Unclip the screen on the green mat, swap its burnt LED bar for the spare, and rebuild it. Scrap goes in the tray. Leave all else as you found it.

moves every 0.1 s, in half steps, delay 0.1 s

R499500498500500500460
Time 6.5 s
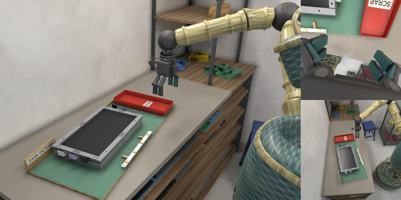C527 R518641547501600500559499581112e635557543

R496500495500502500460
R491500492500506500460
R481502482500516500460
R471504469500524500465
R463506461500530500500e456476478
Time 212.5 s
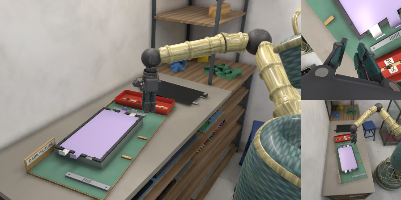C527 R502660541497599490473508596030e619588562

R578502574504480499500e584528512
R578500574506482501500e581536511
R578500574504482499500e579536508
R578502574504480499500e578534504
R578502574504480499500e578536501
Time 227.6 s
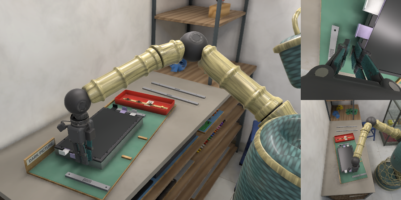C527 R441670459500600500541500591016e541581518

R502492499
hold
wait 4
R501500502
R502500503
hold
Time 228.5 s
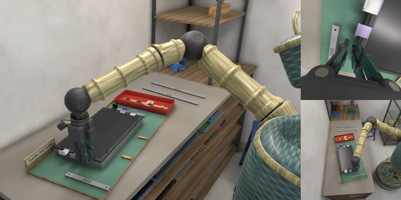C527 R441669459500600500541500591016e541580518

hold
hold
R502490499
R502478499
R502466496
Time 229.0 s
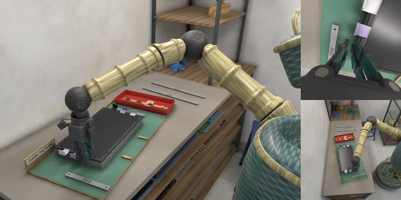C527 R441667460500600500541500591016e542580519

R503460488500500500518
R510470470
R515486454e495488484
R518504441e491494482
R519518438500498500500e487498480
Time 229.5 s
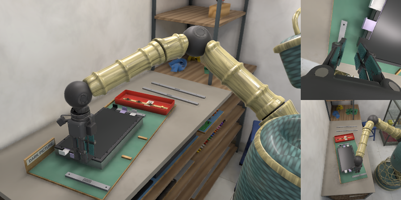C527 R444661452500600500541500591034e543575515

R515534451
R510544470
R505540486
R502524496
R500510497
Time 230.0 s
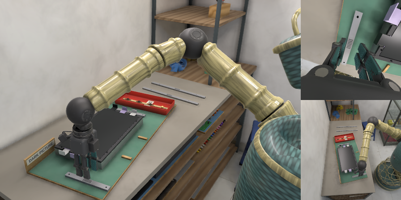C527 R447670443500600501540499592034e539576511

hold
R500500500
hold
R500502500
R499512498
R497524500e491518504
R497532500
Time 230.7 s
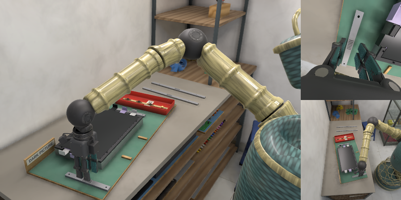C527 R447672442500600500540500592034e539577511

R499536498
R500526497
R499514498
hold
hold
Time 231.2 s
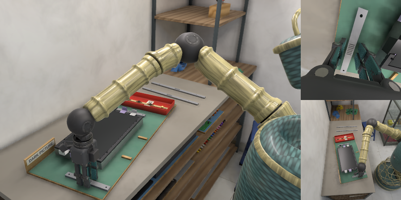C527 R446679442500600500540500592034e536580511

R502500499500498500466
hold
hold
hold
hold
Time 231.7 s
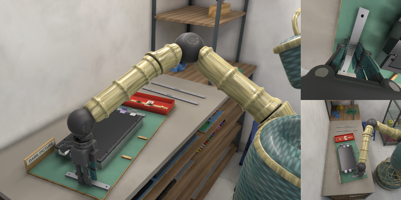C527 R447679442500600500539500592019e536580511

hold
R500488500
R500474500
R498452504e512486506
R496436511e516484508
R486434528
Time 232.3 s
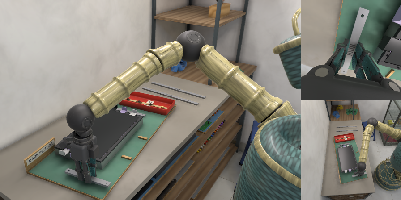C527 R446674443500600500539500592019e538578512

R478440547
R468456567e514502519
R461474582500502500500e508516524
R459490586e504520522
R463496578e500520517
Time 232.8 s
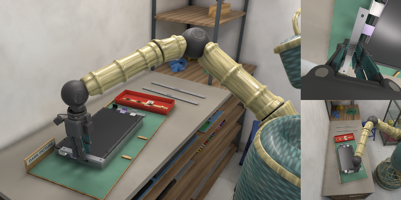C527 R439660457500600500540500592019e542577516

R473510558
R482524539
R489528518
R496524505
R502514499
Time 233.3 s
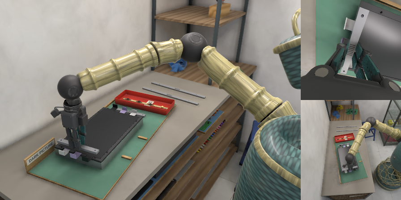C527 R433663471500600500540500592019e541582519

hold
hold
hold
R498508497
R498516497
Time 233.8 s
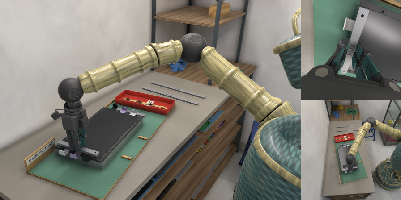C527 R433665471500600500540500592019e541583519

R498518497e494514505
R499516498
R500514500
R500516500
R500520500
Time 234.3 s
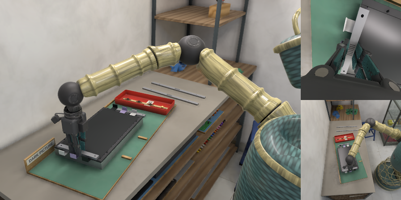C527 R432669471500600500540500592019e539585519

R500526500
R500532500
R500538500
hold
hold
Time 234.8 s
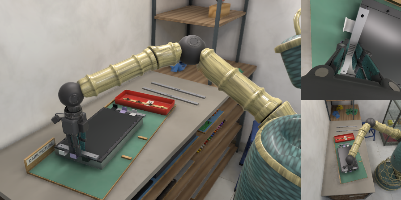C527 R432669471500600501540500592019e539585519

R499528498
R499520498
R499512498
R500506500
R500504500
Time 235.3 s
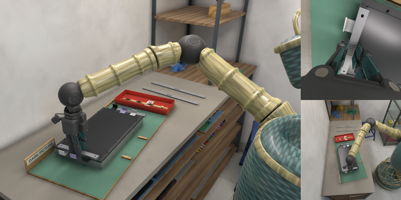C527 R432669471500600501540499592019e539584519

hold
hold
hold
hold
R500500500500500500500
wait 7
R500500500500500500510
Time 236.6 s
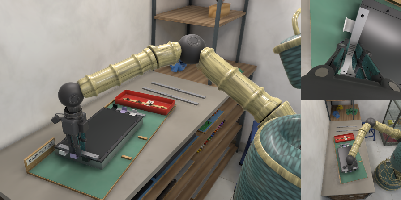C527 R432669471500600501540499592019e539584519

R500500500500500500507
hold
hold
hold
R499490498
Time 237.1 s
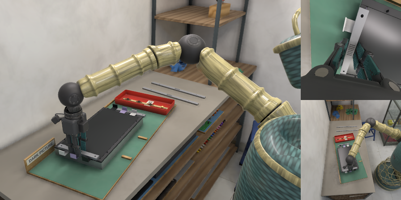C527 R432669471500600501540499592026e539584519

R500480500497500500500
R502462503
R506450511e515482504
R512458529e524486515
R520478550500500500508e532492529
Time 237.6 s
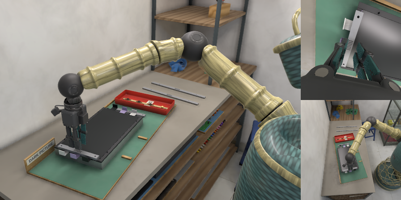C527 R433660473500600500540500592026e542581519

R533492573e544498545
R541498587e553502553
R542502596e555504553
R542502596e554504552
R542502596e555506549
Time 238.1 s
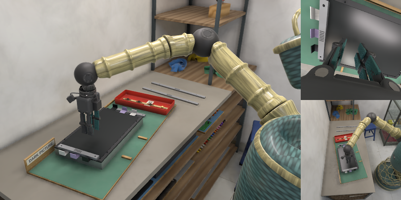C527 R443659495500600500540500592034e554580531

R542502596e555508546
R542502596e555510543
R542502596e554510542
R542502596e555512539
R542502596e552512536
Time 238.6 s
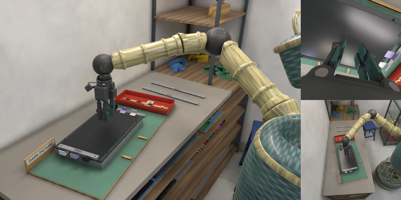C527 R454659522500600499540501592034e570583544

R542502596e553514533
R542500596e550512530
R542502596e549514528
R543502593e546516528
R542506591e542518526
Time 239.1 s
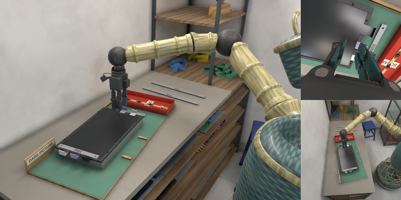C527 R466660548500600499540501592034e584587553

R538512587e537518522
R528530564e526522518
R519544541e515522514
R508544521e504518509
R503530508e501510504
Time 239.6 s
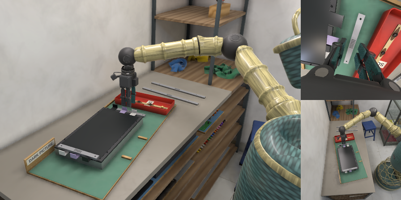C527 R474667566500600499540501592034e593592559

R500516500e500508503
hold
hold
hold
hold
R500512500
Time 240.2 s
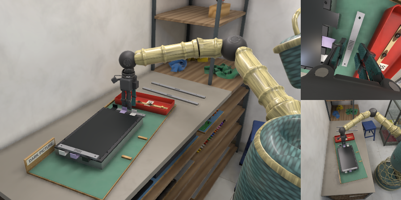C527 R474671567500600500540500592034e593594560

R499524498
R499532498
R499534498
R500526500
R502514499
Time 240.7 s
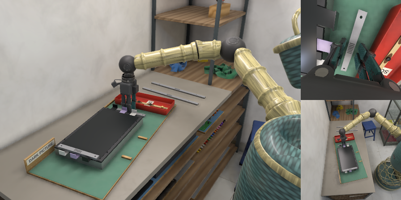C527 R474677567500600500540500592034e592596560

R502504499
hold
R499500498500500500466
hold
hold
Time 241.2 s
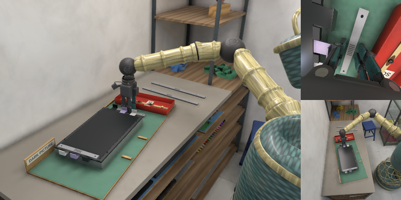C527 R474679567500600500540500592028e592597561

R500498500
hold
hold
hold
R500490500
R500478497e504496499
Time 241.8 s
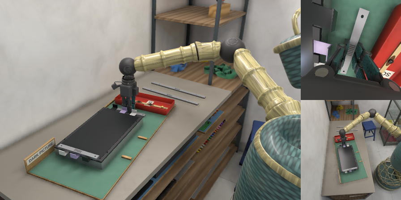C527 R474679567500600500540500592019e592597561

R499458496e505488496
R497444492e502480493
R489434476e496472488
R483438460e487470482
R475456446e478474481
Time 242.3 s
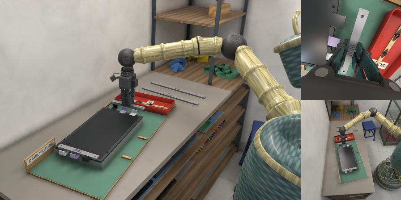C527 R473665563500600500540501592019e592593559

R473476440e474482482
R476498448e478490487
R484512462e482500493
R493520480e490506500
R498520494
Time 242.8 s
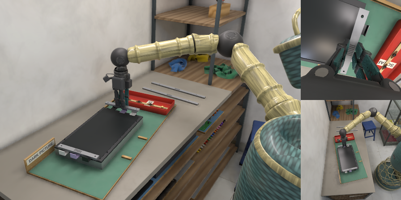C527 R467663551500600500540500592019e586588555

R499510498
R499502498
hold
hold
R500508500
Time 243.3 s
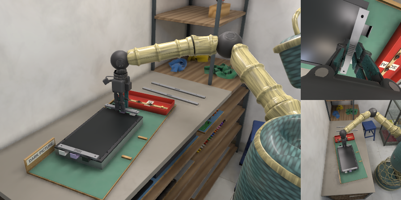C527 R467665551500600500540500592019e586589555

R500516500
R500518500
R500514500
R502514499
R502516499
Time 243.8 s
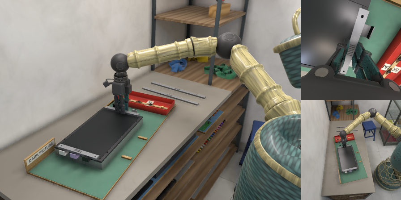C527 R467669551500600500540500592019e585590556

R500522500
R500528500
R500534500e496518505
R500538500e498520507
R500540500
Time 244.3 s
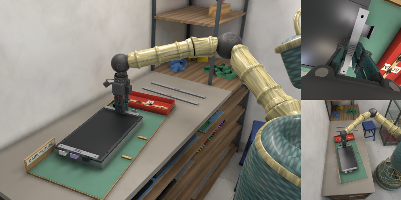C527 R467669551500600500540500592019e585591556

R500536500
R500530500
R500522500
R500514500
R500506500
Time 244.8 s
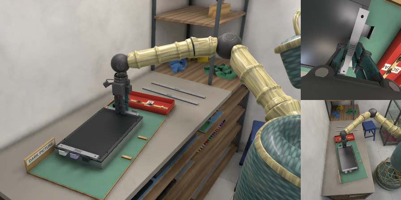C527 R467669551500600500540500592019e585591556

hold
hold
R500500500
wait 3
R500500500500500500510
R500500500500500500507
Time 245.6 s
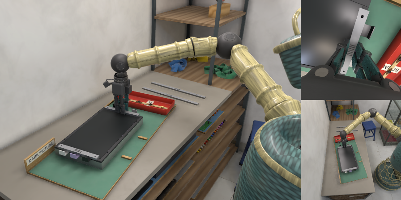C527 R467669551500600500540500592019e585591556

hold
R499500498
R499496498
R499488498
R503474500
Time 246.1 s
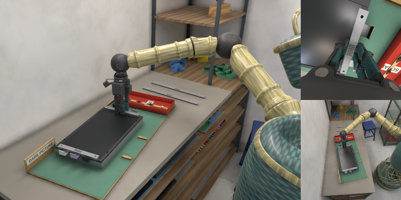C527 R467668551500600500540500592026e585590556

R505454504
R512448513e517486500
R529466531502502499500e532496509
R544488552500504500508e545502516
R559496568500506500500e558506521
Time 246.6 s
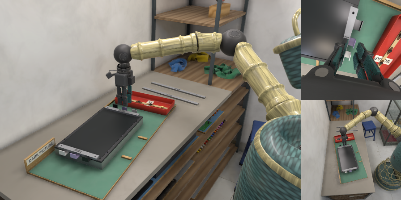C527 R471659556500600500541500591026e590587556

R568498577500506500500e565510523
R569502578500506500500e565514523
R569504578500506500500e563514520
R570502580502506499500e562516519
R572500579502506499500e558516517
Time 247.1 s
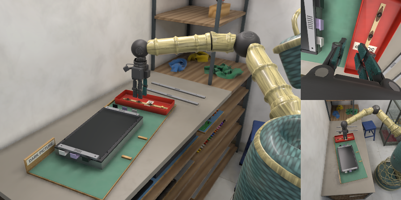C527 R490659577499600500546500589034e607590562

R570500580500504500500e558514514
R570502580500506500500e554516512
R570502580502506499500e550516510
R569502578502506499500e547518509
R569500578500506500500e546516508
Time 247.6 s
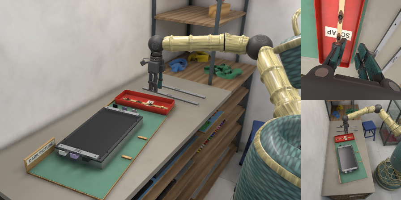C527 R509660600500600500550500586034e623595566

R568504577500506500500e543520507
R565514573502506499500
R556530561
R537548542502502499500
R521554524
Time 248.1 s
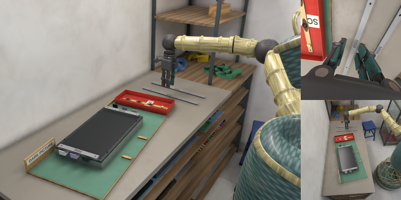C527 R526665619500600500554500584034e634600568

R510544510e505520506
R504526502e504516505
R499510498
hold
hold
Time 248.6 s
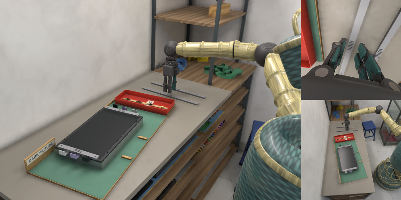C527 R528673622500600500555500584034e636604569

hold
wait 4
R499510498500502500500
R499522498
R500532500
R500532500
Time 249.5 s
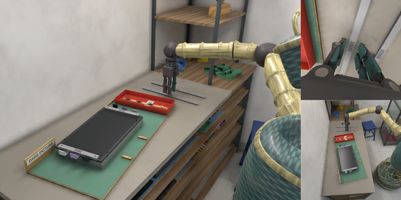C527 R528676622500600500555500583034e636605569

R499522498
R499510498
hold
R502500499
R500500497500500500466
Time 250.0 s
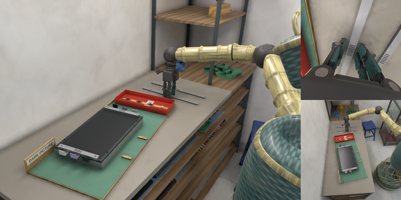C527 R528681622500600500555500583034e635607570

R499498498
hold
hold
hold
hold
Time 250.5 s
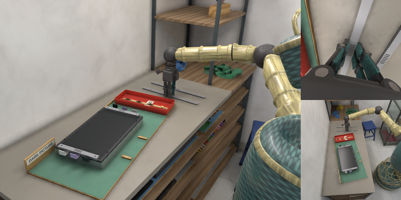C527 R528681622500600500555500583019e635607570

R500486497
R500470497
R495446494e499484496
R489426488500504500500e496482495
R472424473500510500500
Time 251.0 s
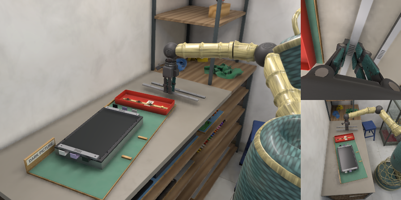C527 R527673621500600500556500583019e636604569

R455434457500516500500
R439456439500524497500
R429476429499528498500e452472489
R423490425500528500500e448480491
R423496425500530500500e447480490
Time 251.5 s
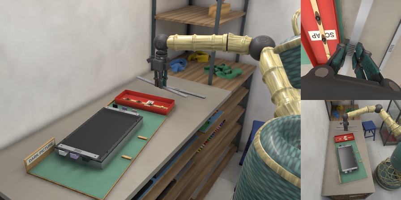C527 R512661606501600500571500570019e627596566

R422496423498530501500e442476486
R422496423498530501500e441478485
R425496424500530500500e440480483
R425496424500530500500e437478480
R423498425500530500500e435480477
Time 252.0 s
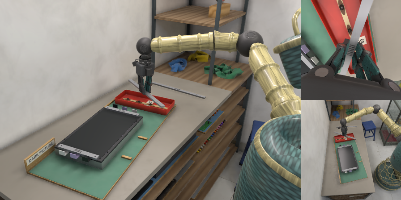C527 R492660586501600500589499546019e610590562

R422498423500528500500e434482475
R423498425500528503500e432482473
R423496425500530503500e433482471
R425496424500530500500e427484467
R424496422500530500500e427484463
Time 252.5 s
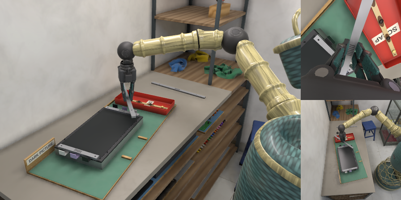C527 R471660565500600500598500520019e591585555

R423496425500530500500e427486460
R423496425500530500500e427490457
R423498425500528500500e428492454
R424498422500528503500e427494453
R425496424500530503500e427496450
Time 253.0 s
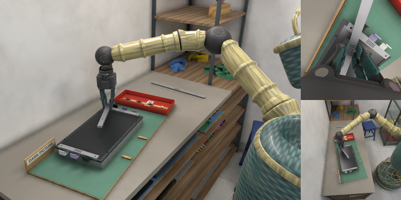C527 R449659544501600500600499491019e570581543

R426496425500530500500e427500447
R426496428500528500500e428502444
R431500432501526502500e435504447
R446512445501520502500
R464524462500514503500
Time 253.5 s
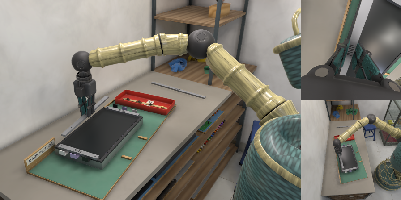C527 R430659524501600500594500465019e550581528

R481528482498508501500
R495524496
R500514500
hold
R502500499
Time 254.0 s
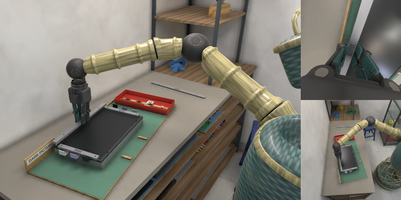C527 R426665521500600500592500460019e544584524

hold
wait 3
R501500502
hold
hold
hold
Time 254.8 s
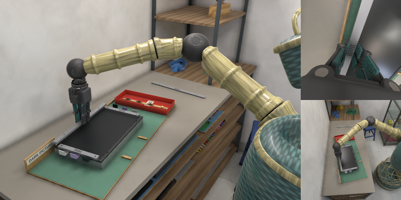C527 R426665521500600500592500460019e545584525

R499506498
R499514498
R499518498
R499516498e499510506
R500512500e499510506
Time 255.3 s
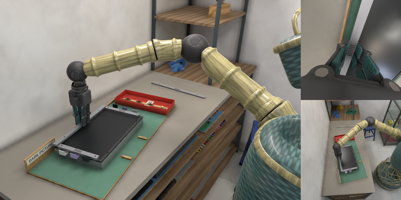C527 R426668521500600500592500460019e544585525

R499514498e501508504
R500520500e499512506
R500526500e499512506
R500532500e499514508
R500536500e499516508
